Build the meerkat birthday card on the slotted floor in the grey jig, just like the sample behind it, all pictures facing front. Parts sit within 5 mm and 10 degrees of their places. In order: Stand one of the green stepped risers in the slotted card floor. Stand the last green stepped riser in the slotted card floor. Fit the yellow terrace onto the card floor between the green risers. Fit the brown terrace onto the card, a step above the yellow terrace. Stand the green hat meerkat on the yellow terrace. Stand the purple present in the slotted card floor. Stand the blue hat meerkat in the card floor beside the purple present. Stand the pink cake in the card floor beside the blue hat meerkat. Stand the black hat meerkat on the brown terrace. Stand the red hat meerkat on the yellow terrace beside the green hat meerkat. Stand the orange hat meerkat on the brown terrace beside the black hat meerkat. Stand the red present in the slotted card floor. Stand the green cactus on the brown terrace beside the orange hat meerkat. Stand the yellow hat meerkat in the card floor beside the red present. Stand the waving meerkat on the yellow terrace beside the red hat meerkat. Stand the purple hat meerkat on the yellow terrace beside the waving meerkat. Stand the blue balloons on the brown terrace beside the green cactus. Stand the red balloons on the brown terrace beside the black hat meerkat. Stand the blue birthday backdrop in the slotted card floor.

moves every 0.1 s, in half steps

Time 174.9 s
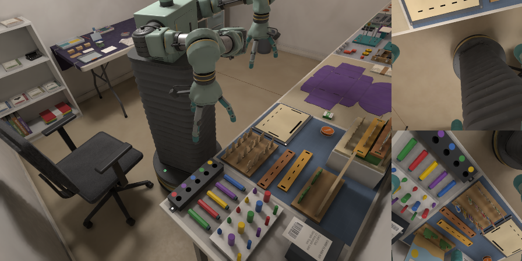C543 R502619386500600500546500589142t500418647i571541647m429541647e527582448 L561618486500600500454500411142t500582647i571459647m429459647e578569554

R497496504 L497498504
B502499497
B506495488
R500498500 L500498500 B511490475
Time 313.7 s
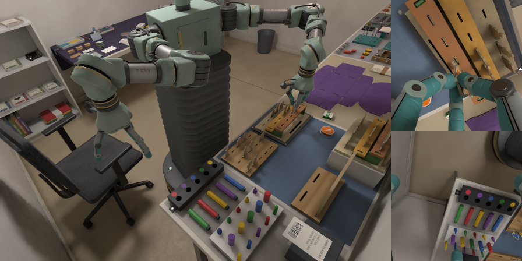C543 R441619365500600500585500553142t500418647i571541647m429541647e493582404 L601662454496600504430494571000t500509646i506496646m495496646e622592519

hold
hold
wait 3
L498498500
L496498499
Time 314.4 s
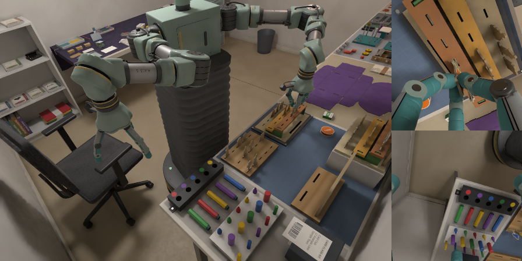C543 R440619365500600500585500553142t500418647i571541647m429541647e493582404 L601664454496600504430495571000t500509646i506496646m495496646e622593519

hold
hold
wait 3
L500500502
L500504502500500502500
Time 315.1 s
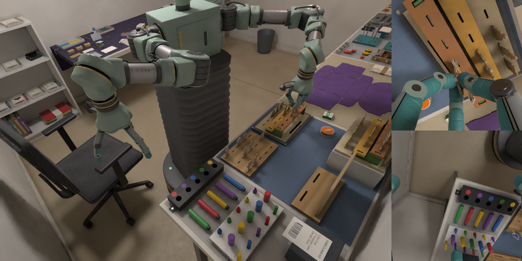C543 R440619365500600500585500553142t500418647i571541647m429541647e493582404 L601664454496600504430495571000t500509646i506496646m495496646e622593519

L500506502
L498506502
L498504502
L498506502
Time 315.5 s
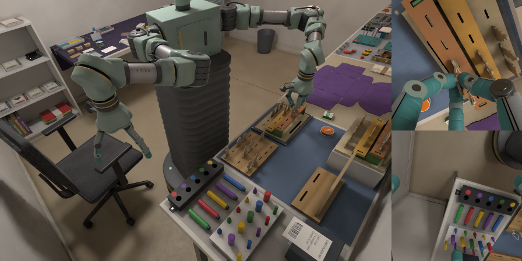C543 R440619365500600500585500553142t500418647i571541647m429541647e493582404 L601665454495600504430494571000t500509646i506496646m495496646e622594519

L498508502
L498512502
L498512502
hold
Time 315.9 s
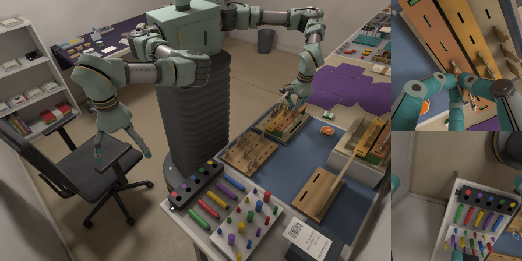C543 R440619365500600500585500553142t500418647i571541647m429541647e493582404 L601667454495600504430494571000t500509646i506496646m495496646e622595519

hold
Lt500485492
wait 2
Lt500490495i489507493m512508492
Lt500498499i497502499m503502499
Lt500501500i501500500m499500500
Lt500502500i502499500m498499500
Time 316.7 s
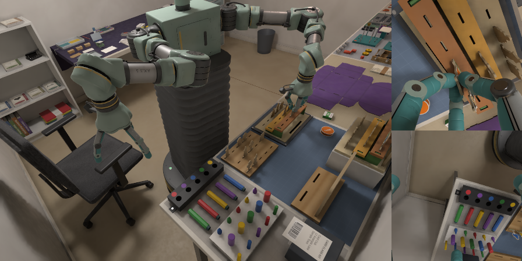C543 R440619365500600500585500553142t500418647i571541647m429541647e493582404 L601667454495600504430494571002t500511647i507495646m494495647e622595519

Lt500503499i503498499m497498499
Lt500505500i505497500m494497500
Lt500506500i507497500m493497500
L498496500t500503500i505498501
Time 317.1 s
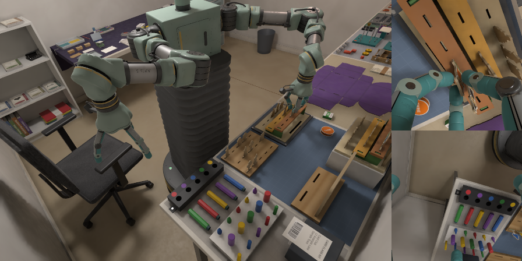C543 R440619365500600500585500553142t500418647i571541647m429541647e493582404 L601668454495600504430494571013t500517647i511493646m488493646e622595519

Li503499501
hold
hold
Li501500500
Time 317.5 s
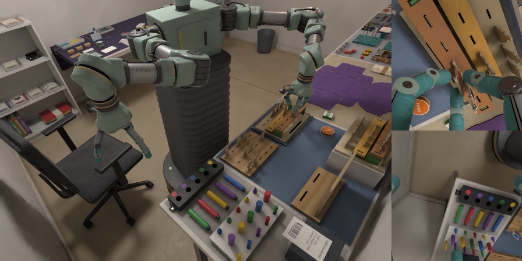C543 R440619365500600500585500553142t500418647i571541647m429541647e493582404 L601668454495600504430494571018t500517646i514492647m486491646e622595519

L498496502
hold
L498490502
L500476502
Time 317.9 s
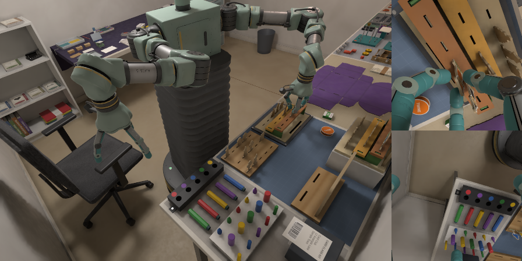C543 R440619365500600500585500553142t500418647i571541647m429541647e493582404 L601667454495600504430494571018t500517646i515492647m485491646e622595519

L498458502
L496436499
L489428496
L474432485
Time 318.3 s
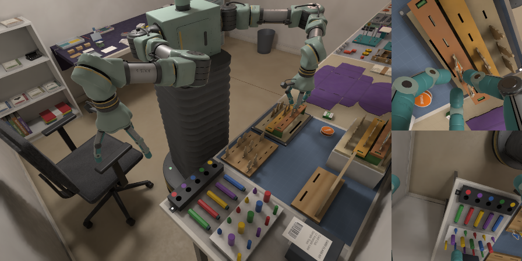C543 R440619365500600500585500553142t500418647i571541647m429541647e493582404 L601659454495600503430494571018t500517646i515492647m485491646e622590519

L452450472
L423474454
L401496440
L384516429
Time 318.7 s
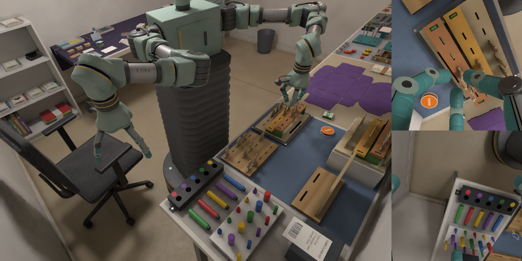C543 R440619365500600500585500553142t500418647i571541647m429541647e493582404 L591654447495600504430494571018t500517646i515492647m485491646e620588510

L381530427
L384546429e447546383
L393562437e445556395
L409578448e447568416
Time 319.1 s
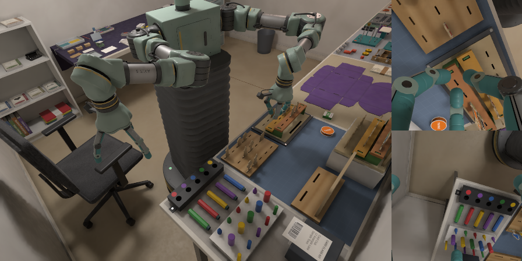C543 R440619364500600500585500553142t500418647i571541647m429541647e493582404 L572661435496600504430494571018t500517646i515492647m485491646e612594492

L432590460498500500500
L457596476
L478594488
L490578498
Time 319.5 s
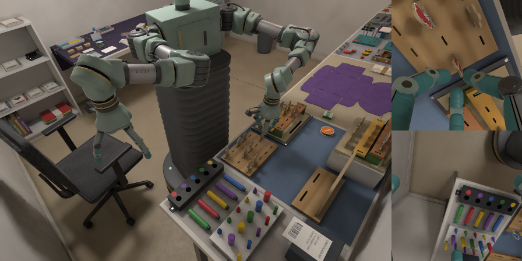C543 R440619364500600500585500553142t500418647i571541647m429541647e493582404 L563676430496600504430494571018t500517646i515492647m485491646e606605484

L498554502
L500528502
hold
hold
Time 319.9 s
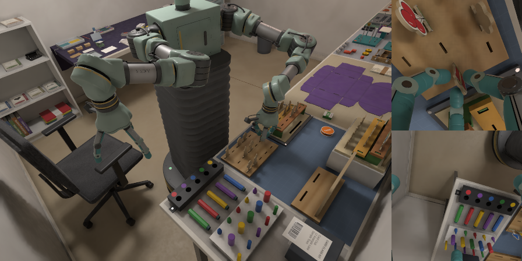C543 R440619364500600500585500553142t500418647i571541647m429541647e493581404 L562683430496600504430494571018t500517646i515492647m485491646e605609483

hold
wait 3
L501496504
hold
hold
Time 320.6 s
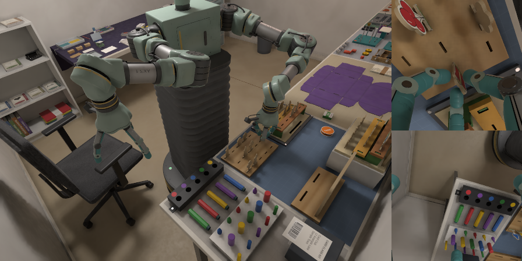C543 R440619364500600500585500553142t500418647i571541647m429541647e493581404 L563683430496600504430495571018t500517646i515492647m485491646e605609484

L500498502
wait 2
Lt500499500i498501500
Lt500495500i496502500m503502500
Li496502500
Lt500495500i495502500m503502500
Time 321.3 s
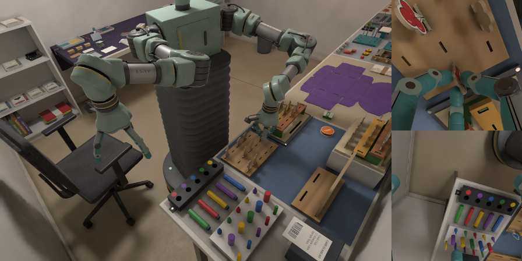C543 R440619364500600500585500553142t500418647i571541647m429541647e493581404 L563683430496600504430495571011t500513646i512493647m488493646e605609484

Lt500495500i495503500m504502500
Lt500495500i495503500
Lt500501500i499501499m504502500
Lm504503500
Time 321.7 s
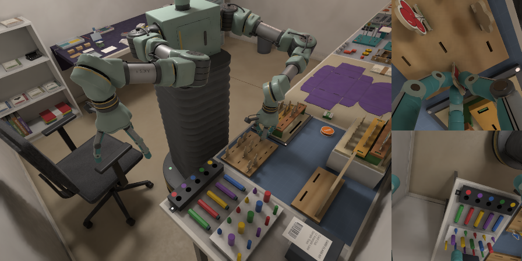C543 R440619364500600500585500553142t500418647i571541647m429541647e493581404 L563683430496600504430495571006t500512647i508494647m491494647e605609484

Lt500501499m504503500
Li501500500m504503500
Lt500495498i496503498m504503497
Lt500489495i488507493m510507492
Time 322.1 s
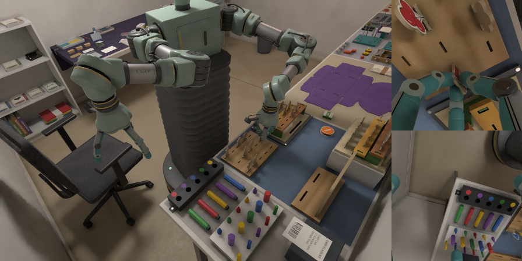C543 R440619364500600500585500553142t500418647i571541647m429541647e493581404 L563683430496600504430495571002t500512646i508495646m494496646e605609484

Lt500484492i482510488m516510487
Li483510488m516510488
hold
L498498502500500498500m516510488
hold
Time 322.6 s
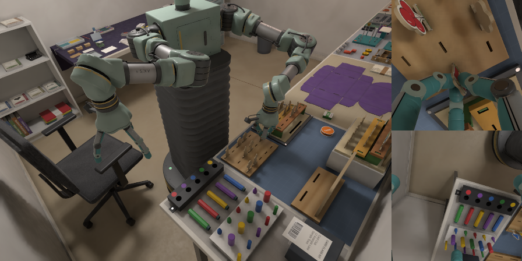C543 R440619364500600500585500553142t500418647i571541647m429541647e493581404 L563683430496600504430495571000t500510646i506496645m495496645e605609484

hold
hold
L499488504
L499476504
